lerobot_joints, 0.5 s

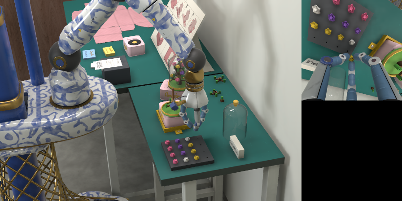R joints 22 35 -9 105 8 41 -122, 462 -221 66, 0 1 -100, 7 100 1, 13, tips 0 -15 146, 11 7 146, -13 7 146. Torso joints 524. Base. Camera 88 -1597 1053, 14 84 -53, 98 -19 -5
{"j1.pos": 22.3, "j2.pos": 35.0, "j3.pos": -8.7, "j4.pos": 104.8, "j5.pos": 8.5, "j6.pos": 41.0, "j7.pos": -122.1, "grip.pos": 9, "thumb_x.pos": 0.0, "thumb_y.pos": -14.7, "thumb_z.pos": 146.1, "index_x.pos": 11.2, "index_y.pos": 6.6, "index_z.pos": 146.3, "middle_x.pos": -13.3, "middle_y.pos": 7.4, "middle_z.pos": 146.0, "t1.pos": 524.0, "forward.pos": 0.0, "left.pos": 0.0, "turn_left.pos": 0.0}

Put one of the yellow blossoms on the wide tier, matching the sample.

{"j1.pos": 14.1, "j2.pos": 17.8, "j3.pos": -9.6, "j4.pos": 116.4, "j5.pos": 4.8, "j6.pos": 46.5, "j7.pos": -112.8, "grip.pos": 0, "thumb_x.pos": 0.0, "thumb_y.pos": -12.5, "thumb_z.pos": 145.3, "index_x.pos": 8.1, "index_y.pos": 4.6, "index_z.pos": 144.6, "middle_x.pos": -9.9, "middle_y.pos": 5.6, "middle_z.pos": 144.4, "t1.pos": 523.9, "forward.pos": 0.0, "left.pos": 0.0, "turn_left.pos": 0.0}
